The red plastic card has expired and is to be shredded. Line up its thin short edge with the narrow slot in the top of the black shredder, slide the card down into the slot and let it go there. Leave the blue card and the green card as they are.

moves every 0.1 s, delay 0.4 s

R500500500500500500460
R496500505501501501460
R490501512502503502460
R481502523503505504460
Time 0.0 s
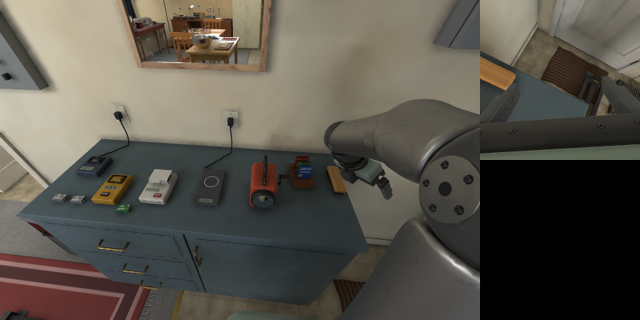C540 R599613347563578503537473411110e545525267 E506541

R471502534504507506460
R464502541506509507486
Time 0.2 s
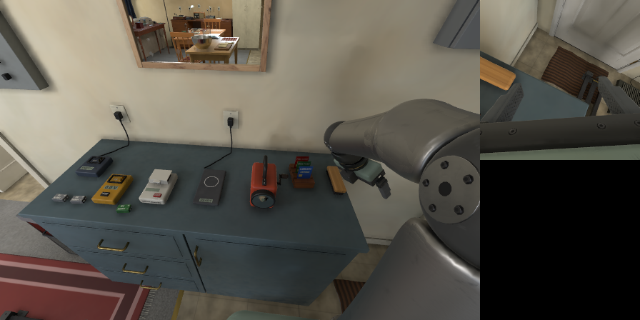C540 R599613347563578503537474411086e545525267 E506541

R461503545506510508500
R461503546506511508500
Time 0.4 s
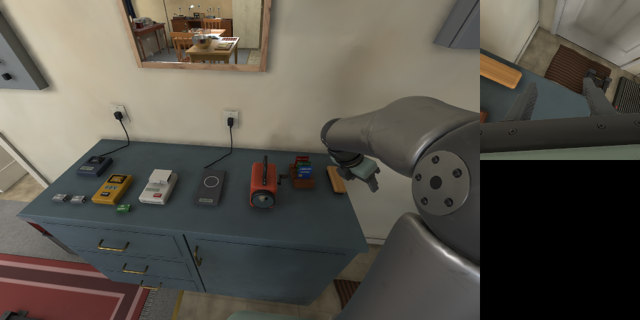C540 R596613351561579503535476409047e545525269 E506541

R461503547506511508500
R461502545505511508500
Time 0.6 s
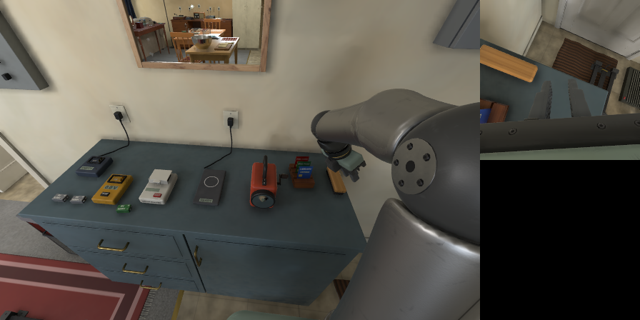C540 R589613359557582502531481407018e545526274 E506541

R462502544505511508500
R466502540504509507500
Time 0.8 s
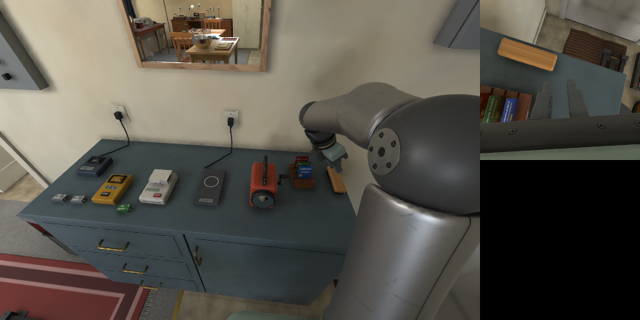C540 R580614369552585502524487404018e545528282 E506541

R472502533503508505500
R480502524503506504500
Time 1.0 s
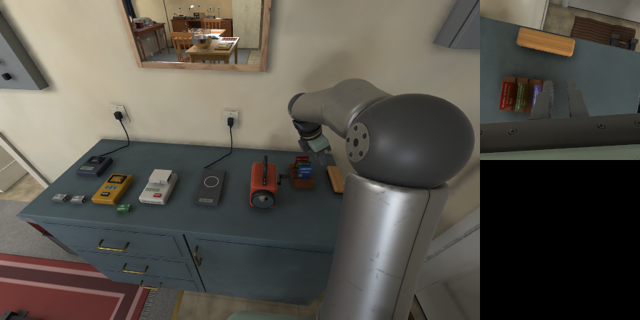C540 R571614379547588501516493402018e544532291 E506541

R486501516502504503500
R493500509
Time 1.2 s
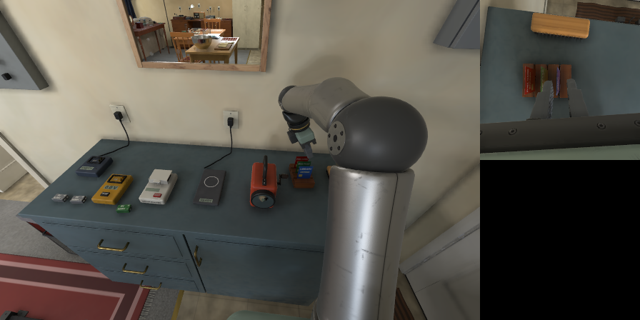C540 R563615388542591500508496400018e543536299 E506541

hold
hold
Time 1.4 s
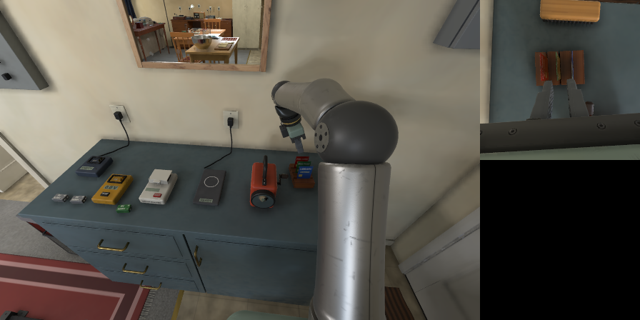C540 R557615395539592500503498400018e541540306 E506541

hold
R500500500
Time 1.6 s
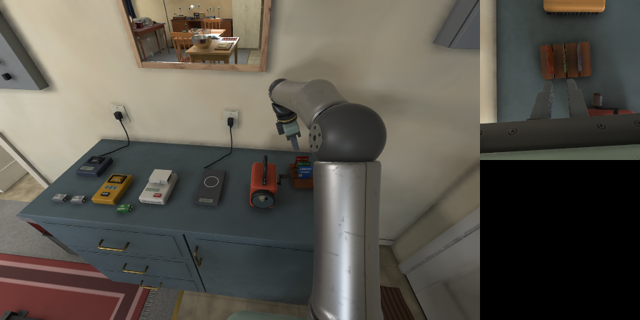C540 R555615398537593500500500400018e541543309 E506541

R501500500
R507504502
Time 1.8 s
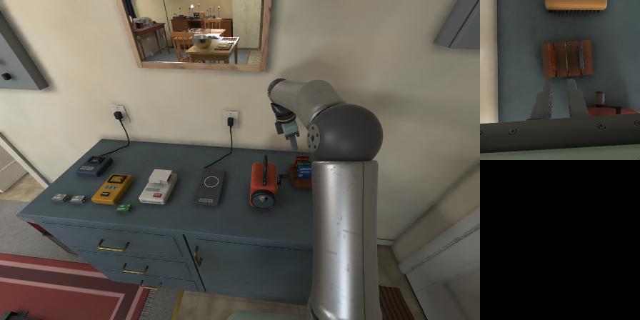C540 R554615399537593500500500400018e540544310 E506541

R514509503
R520513505
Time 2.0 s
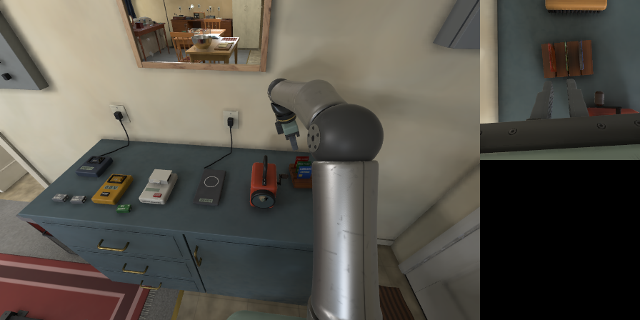C540 R555615398537593500500500400018e540543310 E506541

R522515506
R521516506
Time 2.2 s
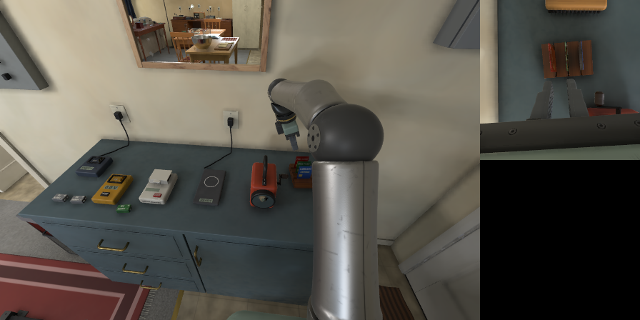C540 R555615399537593500500500400018e541543310 E506541

R518515504501500501500
R511515502
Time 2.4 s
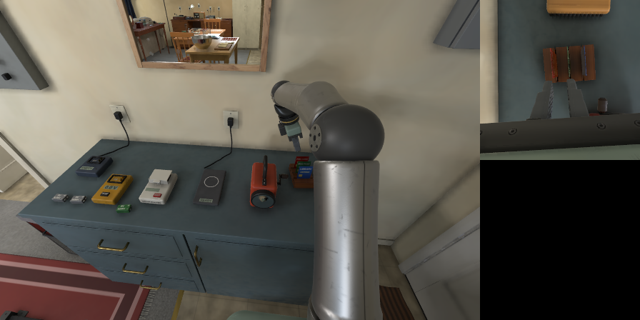C540 R559618399537593500500500400018e542544311 E506541

R505516501500500500500
R501517500
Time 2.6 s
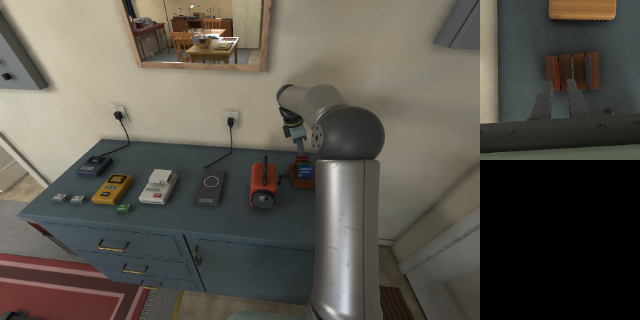C540 R564621401537593500500499400018e543545313 E506541

R500516500
R500514500
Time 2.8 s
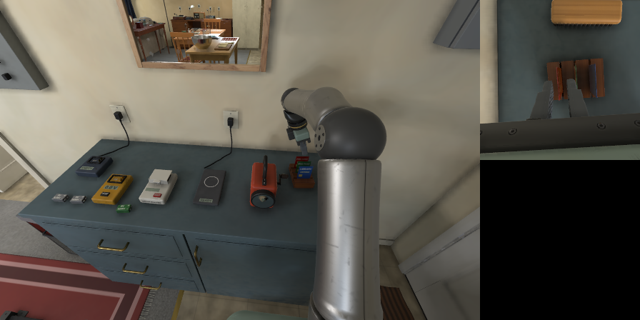C540 R567625402536593500500500400018e545546314 E506541

R500513499
R500509499
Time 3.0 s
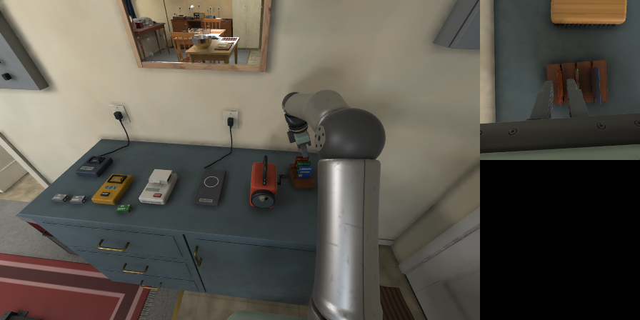C540 R568628402536593500500500400018e546547315 E506541

R500505499
hold
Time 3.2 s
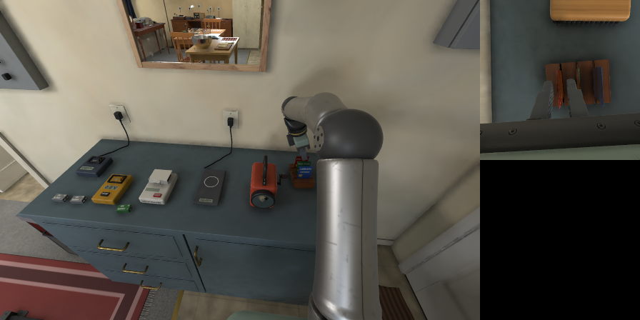C540 R568632402537593500500500400018e546548316 E506541

R500501500
hold
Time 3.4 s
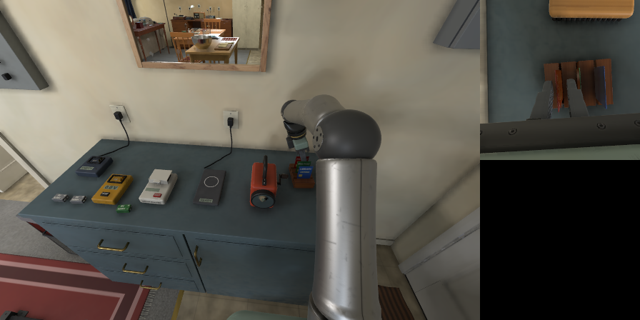C540 R568634401537593500500500400018e546549316 E506541

hold
R500499500500500500482
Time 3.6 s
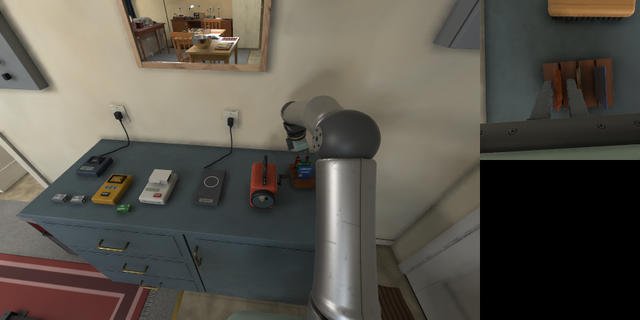C540 R568635401537593500500500400018e546549317 E506541

hold
R500500500
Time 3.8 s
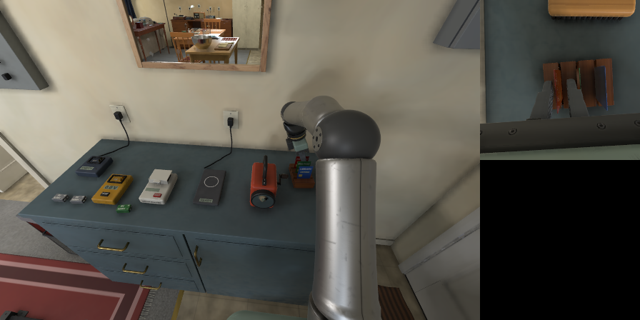C540 R568635401537593500500500400018e546549317 E506541

hold
R500498500
